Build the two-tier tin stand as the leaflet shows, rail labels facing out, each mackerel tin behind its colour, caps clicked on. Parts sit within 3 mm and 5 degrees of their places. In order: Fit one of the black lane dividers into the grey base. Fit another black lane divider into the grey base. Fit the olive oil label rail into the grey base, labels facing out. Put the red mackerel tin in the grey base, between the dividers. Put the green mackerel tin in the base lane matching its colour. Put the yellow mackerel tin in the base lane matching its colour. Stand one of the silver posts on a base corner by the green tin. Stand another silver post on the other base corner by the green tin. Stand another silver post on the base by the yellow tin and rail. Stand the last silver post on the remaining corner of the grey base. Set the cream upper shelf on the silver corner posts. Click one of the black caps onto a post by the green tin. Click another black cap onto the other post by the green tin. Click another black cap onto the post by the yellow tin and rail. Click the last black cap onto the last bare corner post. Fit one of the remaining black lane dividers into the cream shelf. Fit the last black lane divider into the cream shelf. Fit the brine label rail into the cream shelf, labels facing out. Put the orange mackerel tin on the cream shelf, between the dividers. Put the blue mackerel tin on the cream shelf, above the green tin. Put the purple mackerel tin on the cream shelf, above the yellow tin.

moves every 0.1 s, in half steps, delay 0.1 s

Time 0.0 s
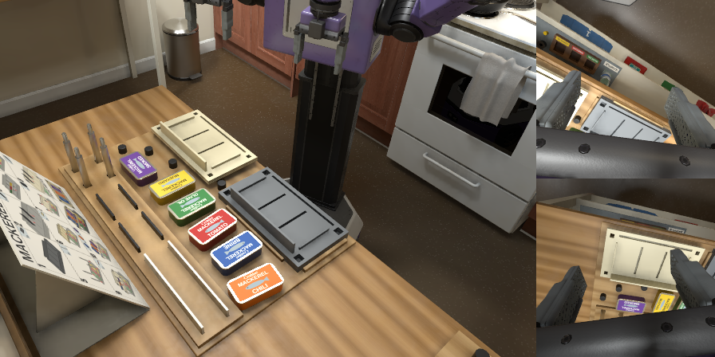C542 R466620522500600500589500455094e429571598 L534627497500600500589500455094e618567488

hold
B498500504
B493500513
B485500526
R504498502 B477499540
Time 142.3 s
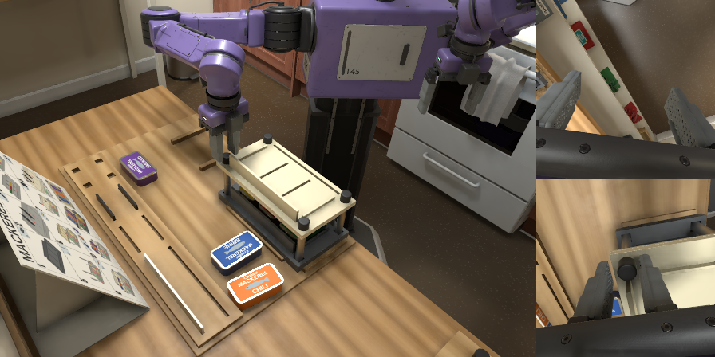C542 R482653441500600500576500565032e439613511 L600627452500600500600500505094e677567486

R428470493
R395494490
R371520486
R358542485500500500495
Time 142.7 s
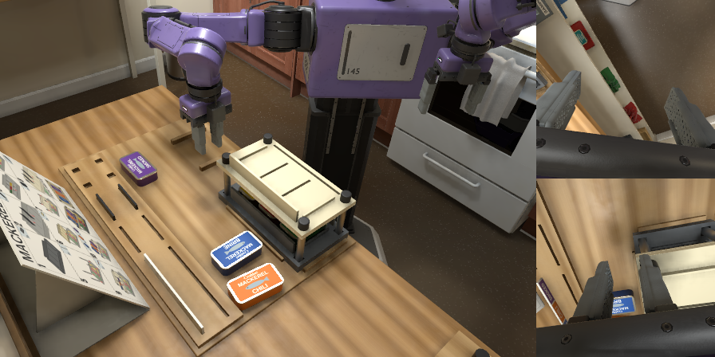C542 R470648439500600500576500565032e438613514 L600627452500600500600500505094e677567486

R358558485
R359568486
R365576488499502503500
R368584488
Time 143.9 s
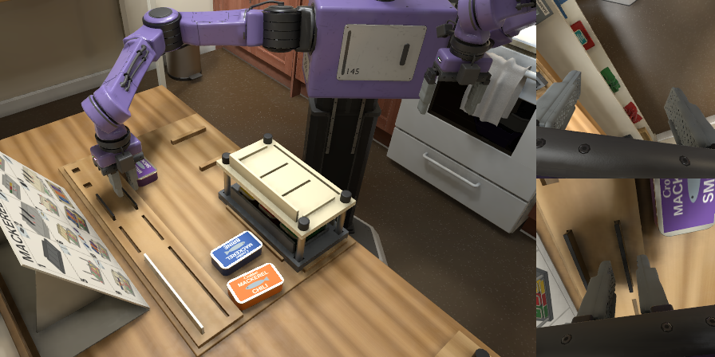C542 R425678435500600500577500564027e438616518 L600627452500600500600500505094e677567486

hold
R500512500
R500524500
R501532502500498500500
R500534500
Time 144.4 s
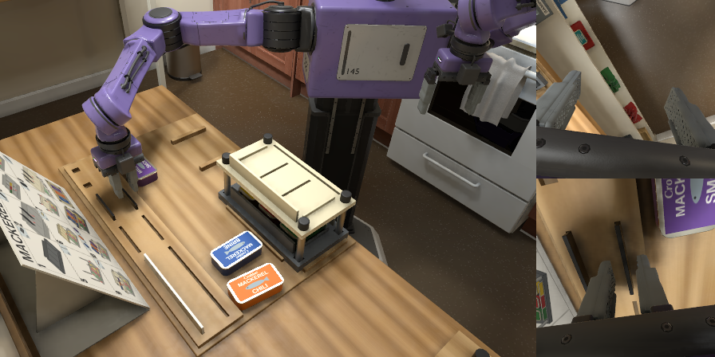C542 R424679435500600500576500564027e438617518 L600627452500600500600500505094e677567486

R501526502
R500514500
hold
R500500500500500500474
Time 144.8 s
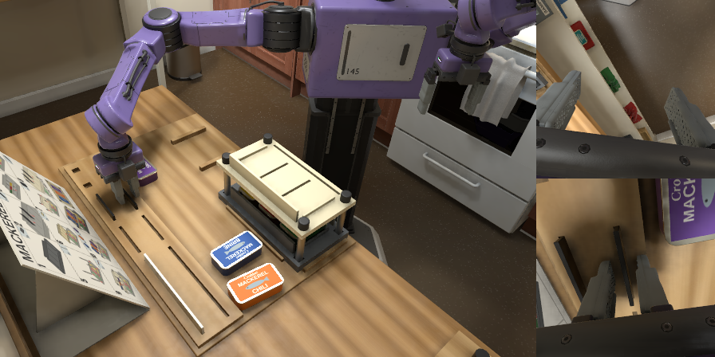C542 R424684435500600500576500565027e438617517 L600627452500600500600500505094e677567486

hold
hold
hold
hold
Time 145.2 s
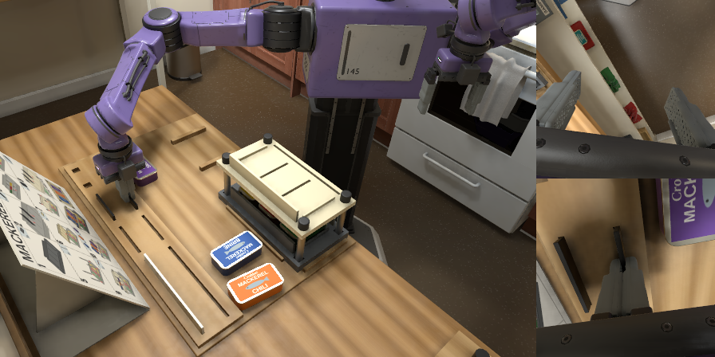C542 R424684435500600500576500565004e438617517 L600627452500600500600500505094e677567486

hold
R500486500
R504468500
R518438498500492500500
R539414495500482500500
R572400491500466500500
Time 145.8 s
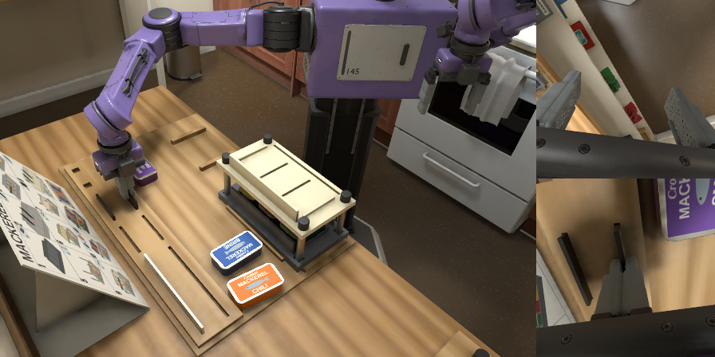C542 R425680435500600500576500566004e438617518 L600627452500600500600500505094e677567486

R601394484501454502500
R623398482501442502500
R637404478503436501500
R644412478502432499500
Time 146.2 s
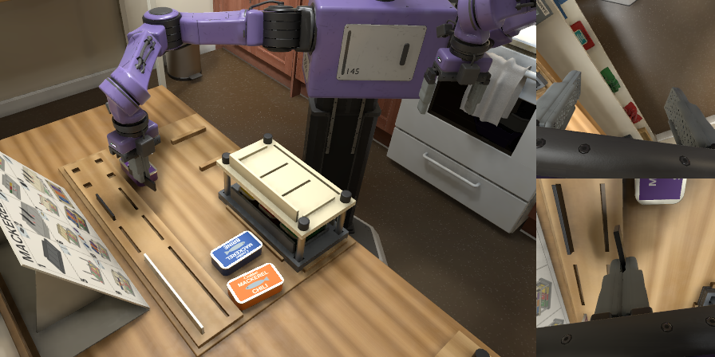C542 R438664433499600500560501580004e438616517 L600627452500600500600500505094e677567486

R651418477502430499500
R653424478502426499500
R658430477502426499500
R661438478502424499500
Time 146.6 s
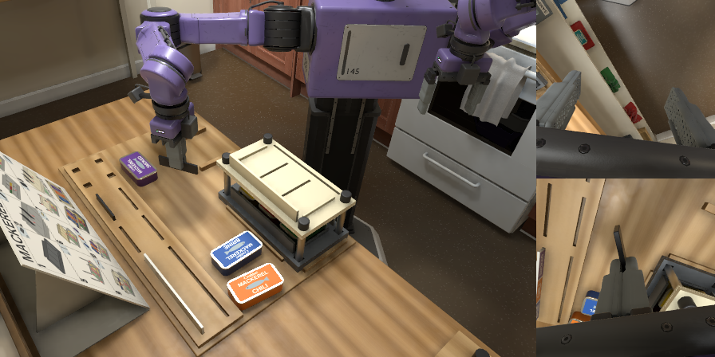C542 R461651429499600500527500596004e439612508 L600627452500600500600500505094e677567486

R662446477500424500500
R664456476499424498500e536458402
R667466476499422498500e546462396
R667484476501422497500
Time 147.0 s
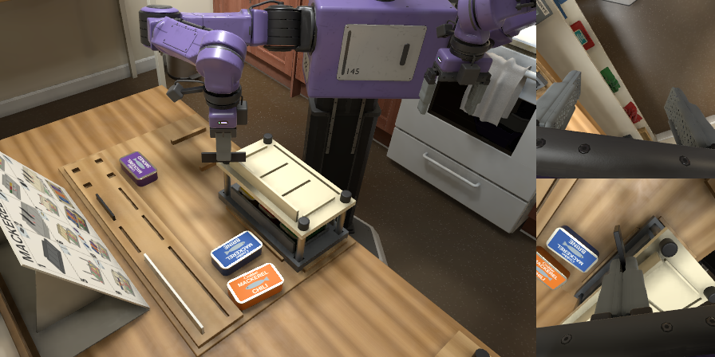C542 R485642425499600500486500599004e442605494 L600627452500600500600500505094e677567486

R662506477501424497500
R641538480501434497500
R614564483499446498500
R574578490499466498500
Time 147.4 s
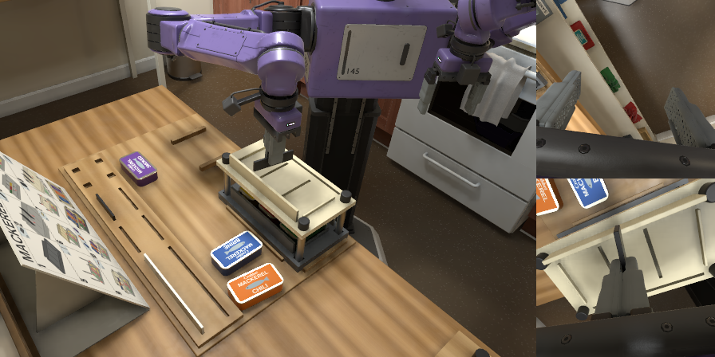C542 R510641421499600501448499585004e451600478 L600627452500600500600500505094e677566486

R539574495499480498500e515532474
R515552498
R504530500
hold
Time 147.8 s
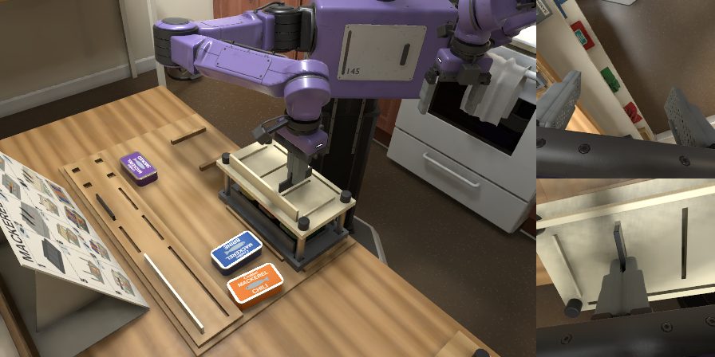C542 R520652419500600500435500576004e455604472 L600627452500600500600500505094e677567486

hold
hold
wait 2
R498502501
R497504499500502500500
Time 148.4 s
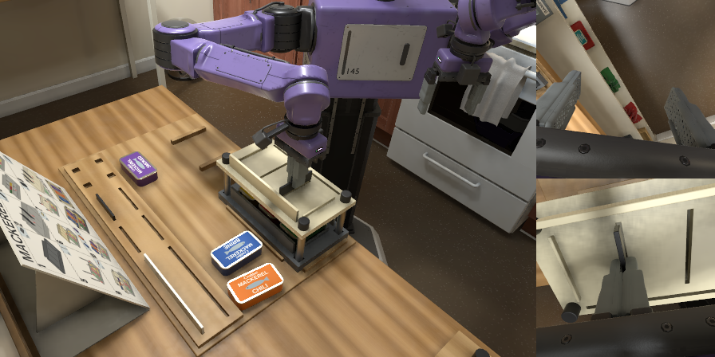C542 R520653419500600500435500576004e455605472 L600627452500600500600500505094e677567486

R498508501
R498510501
R498510501
R498510501
